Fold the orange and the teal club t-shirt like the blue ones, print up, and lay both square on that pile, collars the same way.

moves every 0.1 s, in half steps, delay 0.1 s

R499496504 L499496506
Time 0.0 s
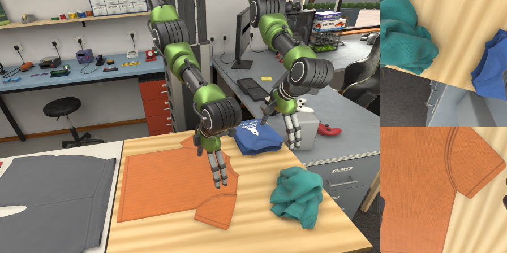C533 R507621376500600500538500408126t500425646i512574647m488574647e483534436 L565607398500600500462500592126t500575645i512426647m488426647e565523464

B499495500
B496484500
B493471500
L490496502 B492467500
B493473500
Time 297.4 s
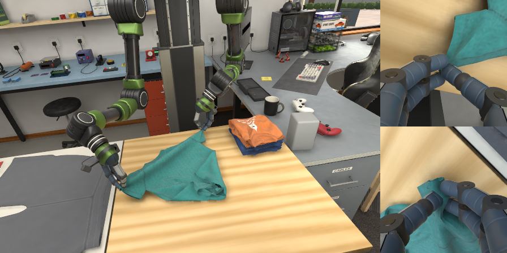C533 R432639381525595481423531556000t500493647i512505647m488506648e429607482 L506644469487599494409486461000t500506645i512495647m488495647e558602560

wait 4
R501504504500500502500 L500502502
R503510503503500503500 L503506503500500498500
R505516505506500507500 L503510505501500498500
R505518505506500509500 L506512507501500496500
R505522505506500509500 L506514507
R506524507506500509500t500516492 L506516507501500496500
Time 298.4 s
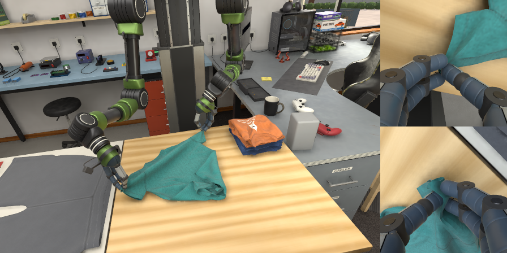C533 R432641381522596484422527557000t500493647i512505647m488506648e429607482 L506645469489599495409488460000t500506645i512495647m488495647e558601560

R506526507507500511500 L506518509503500495500
R506526507507500511500 L506518509503500495500
R506526507507500511500 L506516507503500495500
R506524507506500509500 L504514507501500496500
R505520505506500509500 L503512505501500496500
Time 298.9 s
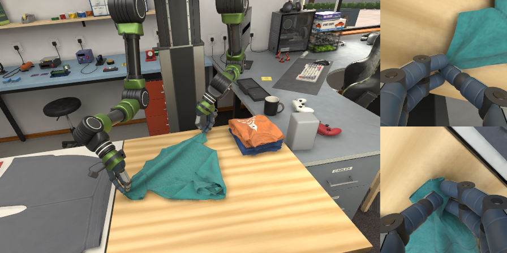C533 R433646382515598488421519558000t500493647i512505647m488506648e430607482 L508649470492600496409491460000t500506645i512495647m488495647e559601560

R505516505 L503510505
R503510503503502503500
hold
hold
L500500502
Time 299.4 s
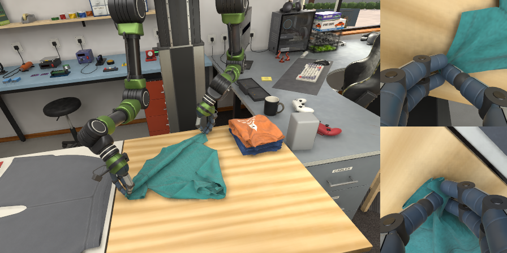C533 R434650383511599491420514559000t500493647i512505647m488506648e431607482 L508651471494600497408493460000t500506645i512495647m488495647e559601560

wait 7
Rt500515492i500490495 Lt500488494i500510495m500512495
Rt500505496i500499498m500496497 Lt500497496i500501497m500503497
Rt500489498i500513499m500511498 Lt500510499i500489499m500489499
Rt500481499i500520500m500518498 Lt500517501i500486500m500483500
Rt500479500i500520500m500520499 Lt500518501i500482501m500481500
Rt500487500i500512500m500513500 Lt500511501i500488501m500489500
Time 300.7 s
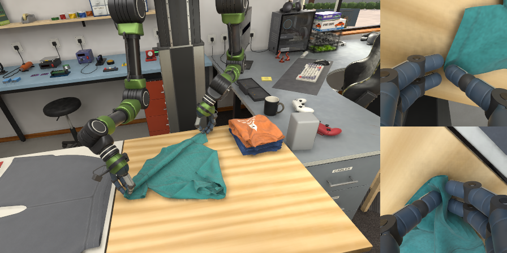C533 R434650383511599491420514559012t500485645i512514646m488513646e431607482 L508651471494600497408493460008t500514645i512488646m488488646e559601560

Rt500496500i500505500m500506500 Lm500495500
Lt500501500i500498500
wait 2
R500496502 L500498502
L500496502
R500492500 L500494502
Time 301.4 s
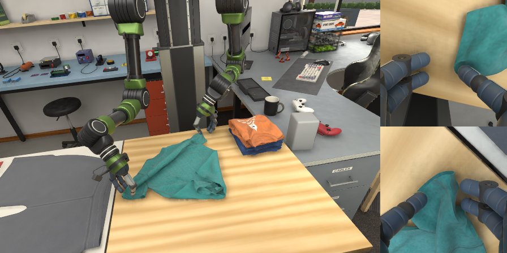C533 R434650383511599491420514559036t500473645i512526646m488526646e431607482 L508651471494600497408493460030t500524645i512477646m488477647e559601560

R498488500 L501488504
R498482499 L503484503
R498476499 L503478503
R500468498 L507470503
R501460496500498502500 L508460498
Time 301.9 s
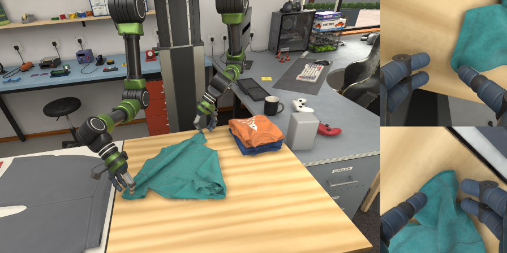C533 R434647383511599491420514559036t500473645i512526646m488526646e431607482 L509648471494600497408493460030t500524645i512477646m488477647e559601560

R502450491 L513452493498500499500
R503442487500496500500 L514442482495502497500
R506436482500496500500 L517436476495502495500
R508438480500494500500 L516436470494502493500
R509442477 L514442464
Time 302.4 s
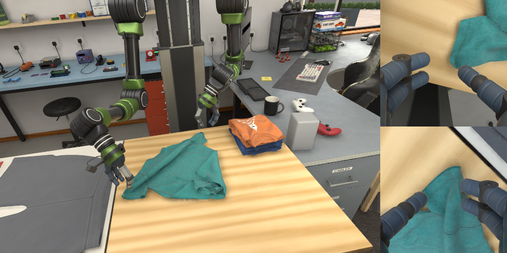C533 R434636380511599491419514557036t500473645i512526646m488526646e430606478 L511637468495600495408493461030t500524645i512477646m488477647e557602559

R511454477500496500500 L511452458497502495500
R515460476500496500500 L509460451497502495500
R519468475500496500500 L507466443497504495500
R525470474500496500500 L507470435
R529474473500496500500 L506474429499502496500
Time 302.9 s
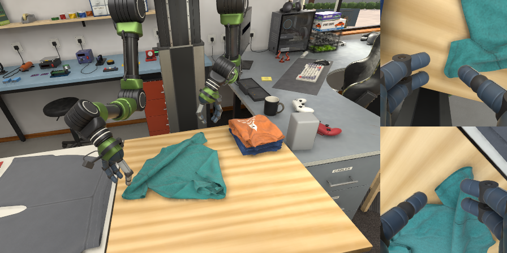C533 R437628375511599492417514555036t500473645i512526646m488526646e429603470 L513628458499600492407496463030t500524645i512477646m488477647e552606548

R532476470500496500500 L505478423499502496500
R534482470500496500500 L504482421499502494500
R536484471 L504486419
R537490473500496498500 L504490419499502496500
R531490476 L502492430499502496500
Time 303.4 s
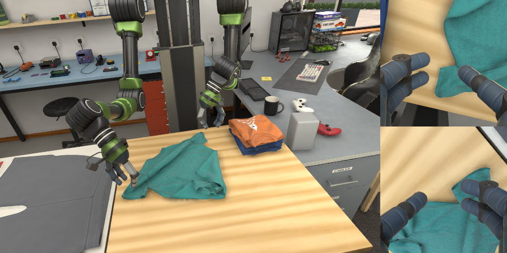C533 R443624368511599493416513553036t500473645i512526646m488526646e431600463 L514625442502600492407499464030t500524645i512477646m488477647e546610529

R523494484 L501494452
hold
R504498499
hold
hold
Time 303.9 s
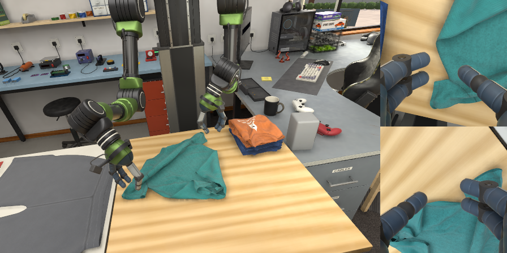C533 R447623365512599493415514552036t500473645i512526646m488526646e432598460 L515624434503600492406500465030t500524645i512477646m488477647e544610519

L497500495
L492502485502500501500
L488504474
L486506466
L483508461502498501500
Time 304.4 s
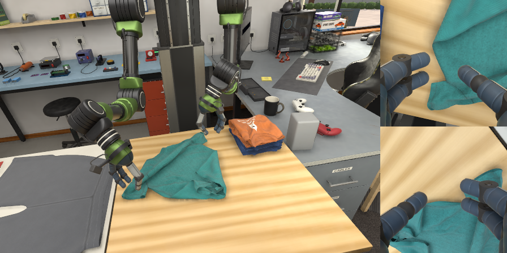C533 R447623365512599493415514552036t500473645i512526646m488526646e432598460 L513624432503600493406500465030t500524645i512477646m488477647e544610517

L480512457504498501500
L477516454505498503500
L477520452
L476524450503498503500
L476528450503498503500
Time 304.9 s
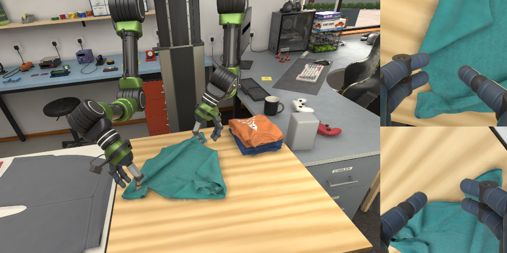C533 R447623365512599493415514552036t500473645i512526646m488526646e432598460 L509628422502600495407500464030t500524645i512477646m488477647e542609508

L476532450503496503500
L477534452
L477536454501498504500
L478538458501498504500
L476542458501498504500
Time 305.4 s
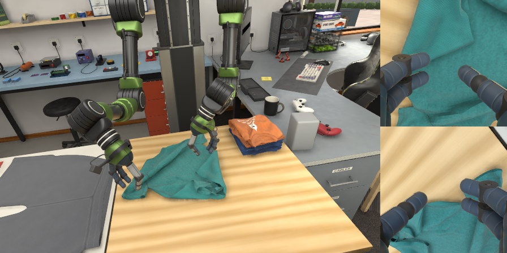C533 R447623365512599493415514552036t500473645i512526646m488526646e432598460 L504635412500600498407499462030t500524645i512477646m488477647e539607500

L479546462501496504500
L480550468
L486550475
L490548484
L496544491499500502500
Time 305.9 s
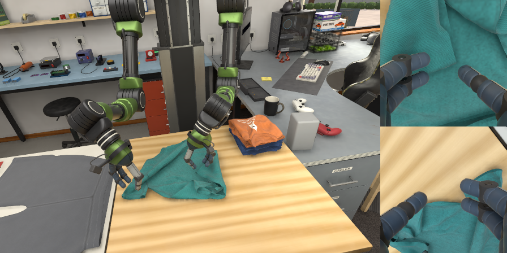C533 R447623365512599493415514552036t500473645i512526646m488526646e432598460 L500645404498600499408498460030t500524645i512477646m488477647e538606495

L498538499
L500532502
L501520504
L500510502
hold
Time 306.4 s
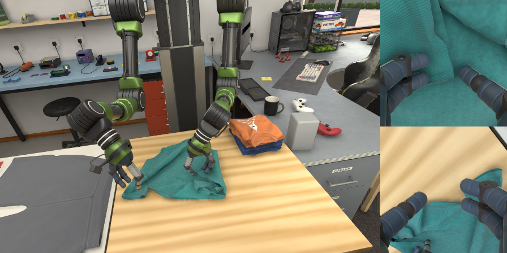C533 R447623365512599493415514552036t500473645i512526646m488526646e432598460 L499651404497600498408497460030t500524645i512477646m488477647e538606495

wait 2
L505500503t500495500i500504500m500505500
L509500504
L512500507500500498500t500495500i500504500m500505500
L512500507t500495500i500504500m500505500
L512500507501500498500t500495500i500504500m500505500
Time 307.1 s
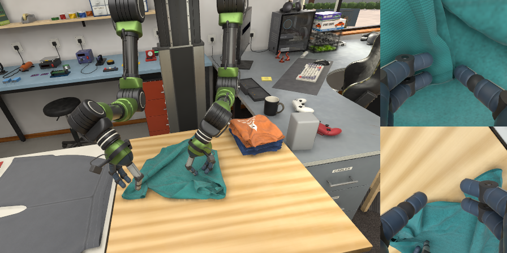C533 R447623365512599493415514552036t500473645i512526646m488526646e432598460 L500652404497600498408497460022t500520645i512481646m488481646e538606495

L512500507t500495500i500504500m500504500
L512500507t500495500i500504500m500504500
L512500506t500495500i500503501m500504501
L509500504t500495500i500503501m500504501
Lt500495500i500503501m500504501
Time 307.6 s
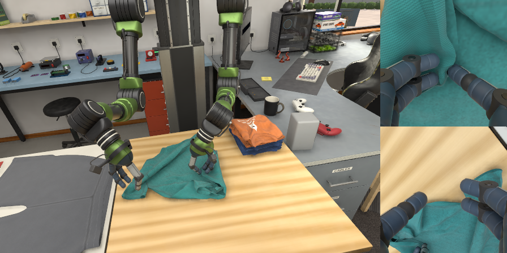C533 R447623365512599493416514552036t500473645i512526646m488526646e432598460 L502652405498600499408498460008t500513645i512487646m488488646e539606496

L503500503t500495500i500504500m500505500
Lt500495500i500505500m500505500
Lt500495500i500505500m500506500
Lt500494499i500505500m500506499
Lt500498499i500506500m500502499
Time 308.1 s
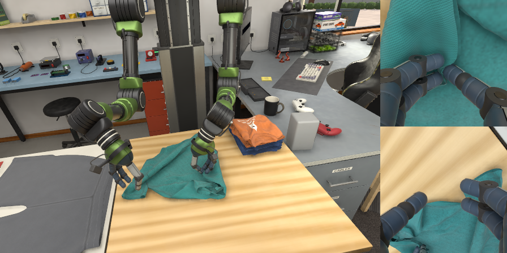C533 R447623365512599493415514552036t500473645i512526646m488526646e432598460 L503652405498600499408498460000t500508647i512492647m488493648e539606497

Li500507499
R500498502 Lt500494498i500503498m500505498
Lt500489496i500506497m500509497
Lt500484493i500509495m500512495
Lt500483492i500511495m500513494
hold
Lt500484492m500513494
hold
L500494502
L505484503
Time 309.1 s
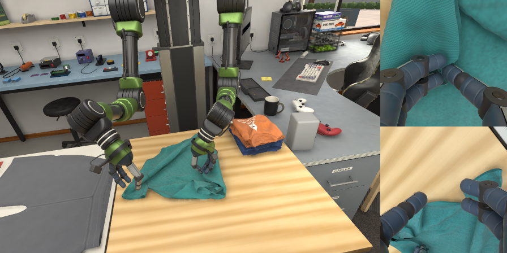C533 R447623365512599493416514552036t500473645i512526646m488526646e432598460 L503652405498600499408498460000t500507647i512494647m488494647e539606497

L510468506
L516454507499500502500
L523444509
L529440512499500502500
L536442512499500502500
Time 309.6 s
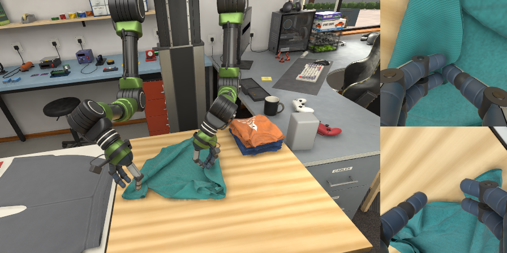C533 R447623365512599493416514552036t500473645i512526646m488526646e432598460 L505644406497600499408497460000t500507647i512494647m488494647e539606497

L542448513
L542456511499500502500
L540466511
L531476509
hold
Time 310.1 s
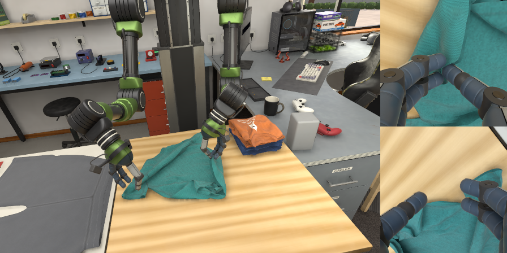C533 R447623365512599493415514552036t500473645i512526646m488526646e432598460 L513635408496600497408495460000t500507647i512494647m488494647e542607498

hold
hold
hold
hold
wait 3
R512498506500498502500t500501500i500498500m500498500 L507498503
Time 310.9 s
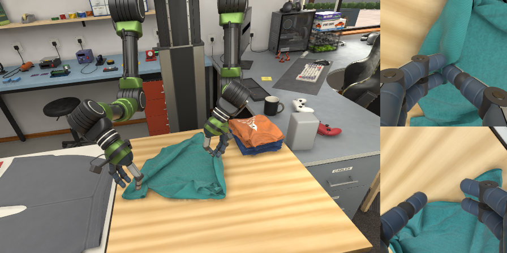C533 R447623365512599493415514552036t500473645i512526646m488526646e432598460 L515634408496600498408495460000t500507647i512494647m488494647e542607498

R525498509t500502500i500499500m500499500 L511498504500500502500
R540500511500496502500t500506498i500496499m500496499 L519498504
R551500515500494500500t500502500i500499500m500499500 L524498505
R559502517500494500500t500505498i500496499m500496499 L528496506
R566502520500492502500t500497501i500501501m500500501 L532496507498500500500
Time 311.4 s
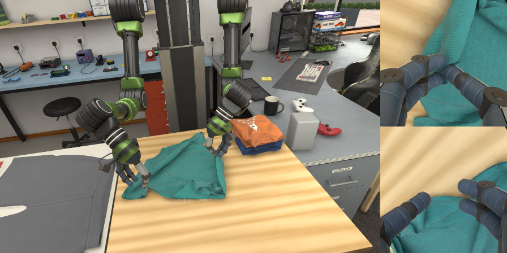C533 R453623367511599493414513549029t500477644i512523646m488524646e434599461 L518634409495600498408495460000t500507647i512494647m488494647e543607499

R572504520500492502500 L536496506
R575506522500490502500 L536498506499500502500
R577508523500490502500t500499501 L538498504
R578510525501490504500 L540498503
R578512525503490503500 L540500503
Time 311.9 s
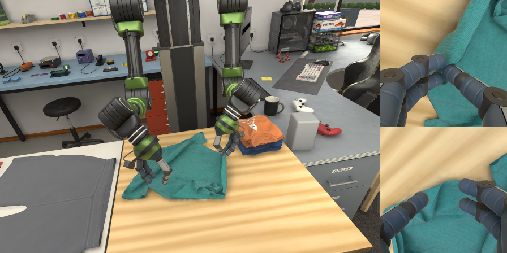C533 R468625371510599494411512544032t500475645i512524647m488524647e439600463 L525633410494600497408493460000t500507647i512494647m488494647e544607500

R577514523503490503500 L540502503
R573516522503490503500 L538506504
R569518523501490504500 L538510504
R565524522501490504500 L537514502500498500500
R558532521501490504500 L535518500
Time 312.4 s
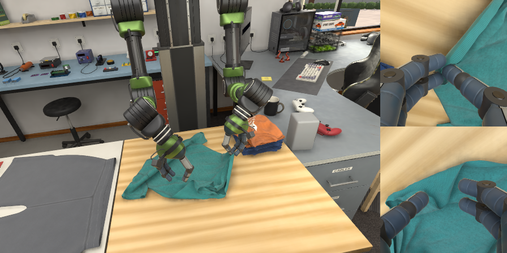C533 R483628375507600497408508538032t500475646i512524647m488524647e444600464 L533635410494600497408493460000t500507647i512494647m488494647e546607500

R554538518501492504500 L531520501
R547542518501492504500 L529522500
R540542515501492504500 L525522500500498498500
R534542515501492504500 L522520499
R527536512501494504500 L518516500
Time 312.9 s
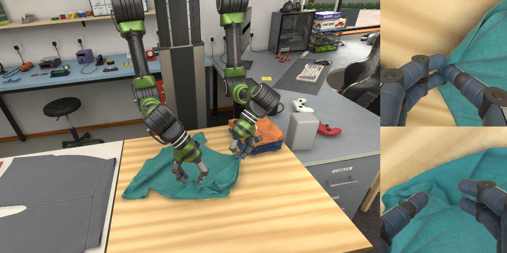C533 R493636379504600498405505532032t500475646i512524647m488524647e448600466 L539639409494600497409493459000t500507647i512494647m488494647e547608501

R521528510500496502500 L515512501
R512518507 L508508500
R507508504500498500500
hold
hold
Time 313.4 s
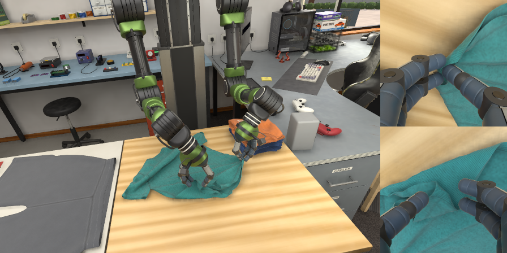C533 R497641380503600499405503530032t500475646i512524647m488524647e449601467 L541641409494600497409494459000t500507647i512494647m488494647e548608501

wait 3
R498498500 L499498502
hold
hold
R500502502t500503499i500498499m500498499
R504506501t500507498i500495499m500495499
R509512502t500503499i500498499m500498499
R511516502t500506498i500495499m500495499
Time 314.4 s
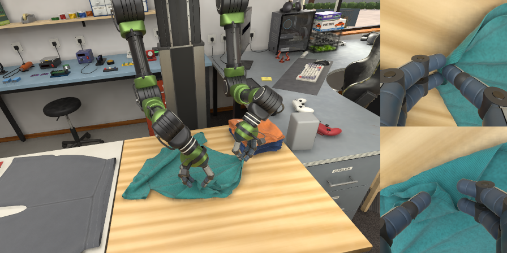C533 R497642380503600499405503530025t500479645i512521646m488521646e450600467 L541641409494600497409494459000t500507647i512494647m488494647e548608501

R509518502t500498501i500500501m500501501
R506520501i500501501m500501501
R504522501
R502522501
R500520502
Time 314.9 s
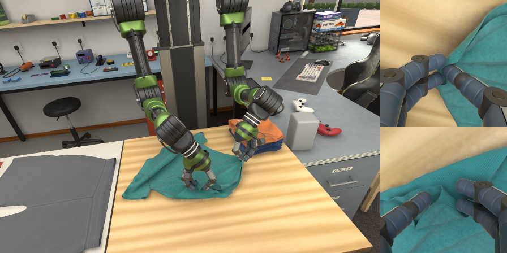C533 R499646380503600499404503529026t500478645i512521647m488521647e450600467 L541641409494600497409494459000t500507647i512494647m488494647e548608501

R499516502
hold
hold
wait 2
R497500503t500505500i500495500m500495500
R493498504
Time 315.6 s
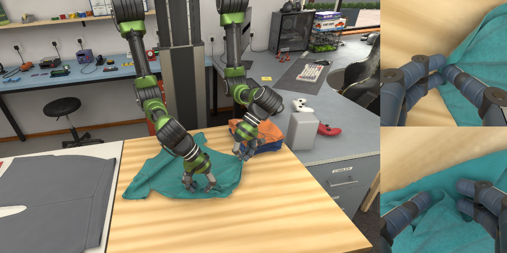C533 R499649380503600499405503530026t500478645i512521647m488521647e450601467 L541641409494600497409494459000t500507647i512494647m488494647e548608501

R491498504i500495500m500495500
R489498505t500505500i500495500m500495500
R489498505t500505500i500495500m500495500
R489500505i500495500m500495500
Rt500505500i500495500m500495500
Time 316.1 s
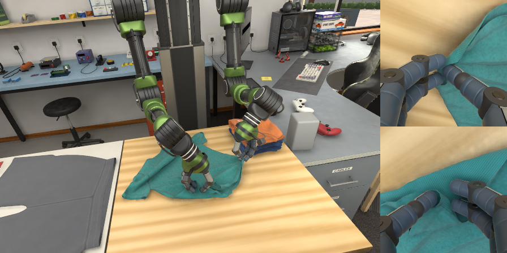C533 R497649380503600498405503530012t500485645i512514647m488514647e449601468 L541641409494600497409494459000t500507647i512494647m488494647e548608501

Rt500505500i500495500m500495500
R499498502t500505500i500495500m500495500
Rt500505500i500495500m500495500
Rt500505500i500495500m500495500
Rt500505500i500495500m500494500
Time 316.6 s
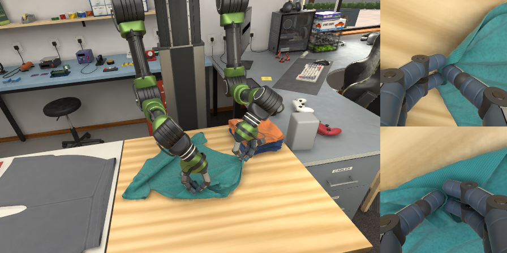C533 R496649381503600499405503529000t500492645i512507647m488507647e449601468 L541641409494600497409494459000t500507647i512494647m488494647e548608501

Rt500505500i500494500m500494500
Rt500504498i500497498m500496498
Rt500510496i500493497m500491496
Rt500515493i500489495m500487494
Rt500515493i500489495m500486494
Ri500489495
Rt500514493
hold
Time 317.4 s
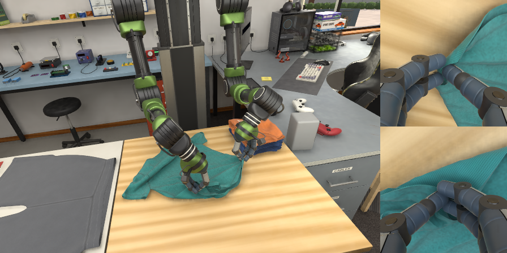C533 R496649381503600499405503530000t500496646i512502646m488504648e449601468 L541641409494600497409494459000t500507647i512494647m488494647e548608501

hold
R500488500500502500500
R499476496500504498500
R498464490499506496500
R496456484499508494500
R499452480499510494500
R500452475496510493500
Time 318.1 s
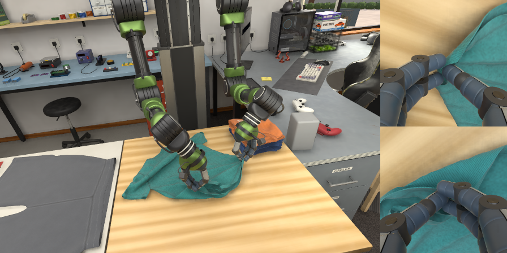C533 R496644379505600498406505533000t500496646i512502646m488504648e449601467 L541641409494600497409494459000t500507647i512494647m488494647e548608501

R503456470496510493500
R503460467496510493500
R503470469497510495500
R502478475497508495500
R502486483
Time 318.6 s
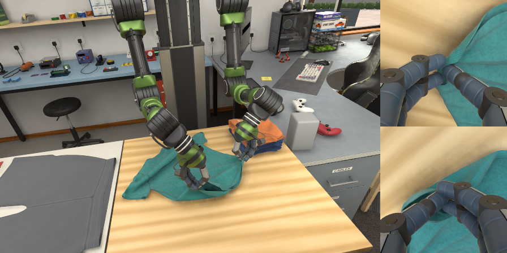C533 R497636372509599495409510539000t500496646i512502646m488504648e449599463 L541641409494600497409494459000t500507647i512494647m488494647e548608501

hold
hold
R500498502
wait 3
R501498498500502498500 L500498502500498502500
R503496493500504498500 L504496501
R505494487499506496500 L506494501
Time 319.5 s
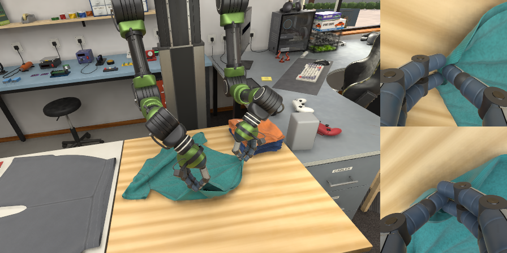C533 R497635370511599494409512541000t500496646i512502646m488504648e449598462 L541641409494600497409493459000t500507647i512494647m488494647e548608501

R506494482499506494500 L510492498500496500500
R509494477497508495500 L512492497
R510494473496508493500 L514492497500496498500
R514494470494510493500 L514492499500496498500
R515496468496510493500 L516492498500494500500
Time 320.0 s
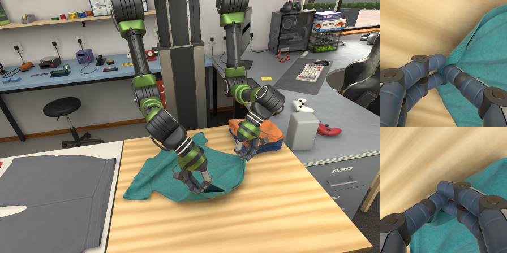C533 R499634366514599493412515545000t500496646i512502646m488504648e450597460 L543640409494600497410493457000t500507647i512494647m488494647e548607500

R517496465497510495500 L518494498500494500500
R516498463497510495500 L518496498500494500500
R516500463495510495500 L518498498500494500500
R516506463495510495500 L518498498
R517510465497510495500 L518498498498496500500
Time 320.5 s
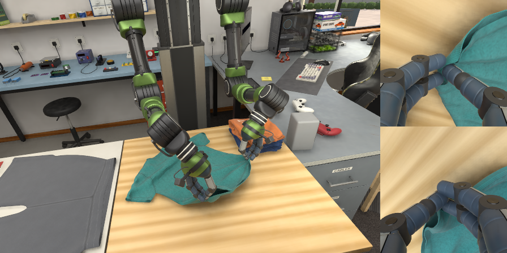C533 R502634359517598489416520550000t500496646i512502646m488504648e452594456 L547639408494600497412493453000t500507647i512494647m488494647e549607500

R517516465497508497500 L518500498498496500500
R515518468497506497500 L516500500500496500500
R514518472498506499500 L515502501500496500500
R511516477 L510502500
R508512482498504499500 L508502500500496498500
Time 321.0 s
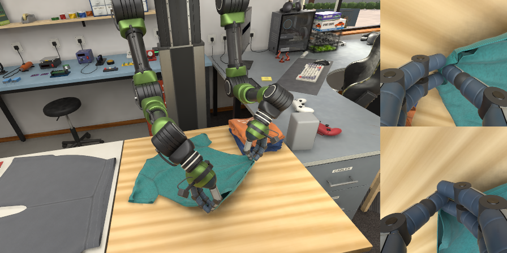C533 R506637351519597487419523554000t500497646i512502646m488504648e454590451 L550640407494600496413493451000t500507647i512494647m488494647e550607499

R504508491
hold
R500500500 L500498502500500500500
hold
hold
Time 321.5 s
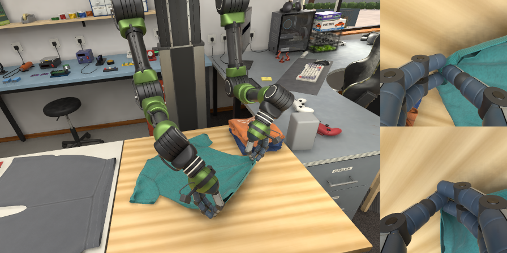C533 R507639349519597486420524556000t500497646i512502646m488504648e454589449 L552640407494600496414493449000t500507647i512494647m488494647e550607500

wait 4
R502504500 L502504501
R507512494 L506508501500498498500
R512522491502500501500 L512516499501496498500
R514528489 L516522498
R514532489 L518526498503496495500
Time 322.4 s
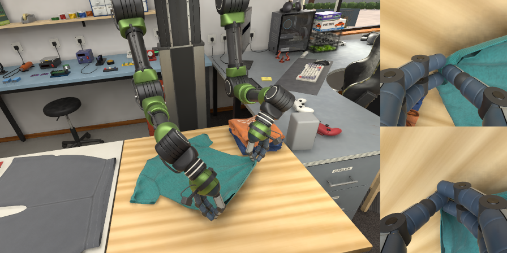C533 R508641348519597486420524556000t500497646i512502646m488504648e455588448 L553641407495600496414494449000t500507647i512494647m488494647e550607499

R514534489501500504500 L516530498503496495500
R511534493 L512530497503494495500
R509530494503500505500 L510530498
R505524497 L508526498501496496500
R503516497503500503500 L506522501
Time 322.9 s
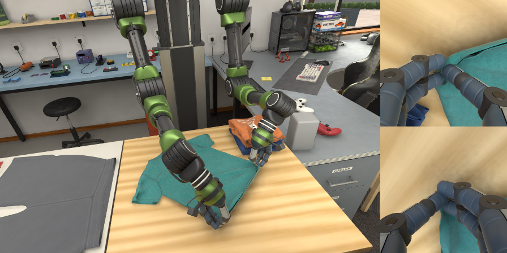C533 R511648346517598487420521556000t500497646i512502646m488504648e458583443 L556647406497600498416497446000t500507647i512494647m488494647e551607499

R500510502 L502514501
hold
hold
hold
hold
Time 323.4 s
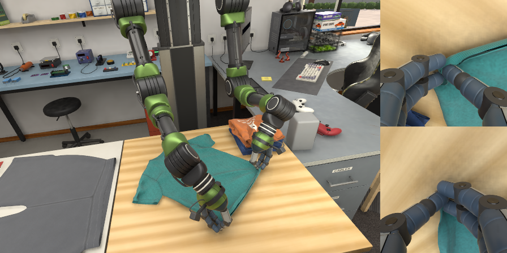C533 R511650345516598489420519556000t500497646i512502646m488504648e459580441 L557650406499600499416498445000t500507646i512494647m488494648e551607499

hold
Rt500511494i500493496m500490495
Rt500499498i500504499m500501498
Rt500485500i500513500m500513499
Rt500484500i500514500m500517500
Rt500480501i500516501m500518500
Rt500490500m500510500
Rt500496500m500504500
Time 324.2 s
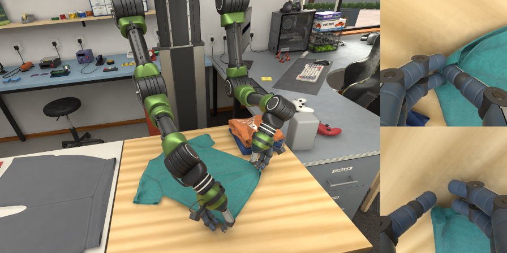C533 R511650345516598489420519556019t500481645i512515646m488518647e459580441 L557650406499600499416498445000t500507646i512494647m488494648e551607499

Ri500503500
hold
R500496502
hold
R502494500
R502488500
R504480499498500499500
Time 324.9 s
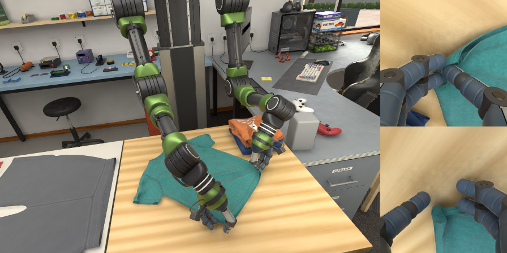C533 R511650345516598489420519556028t500477645i512522647m488522647e459580441 L557650406499600499416498445000t500507646i512494647m488494648e551607499

R502470500
R502462501
R499452502
R494440508500498498500
R487430513500496498500
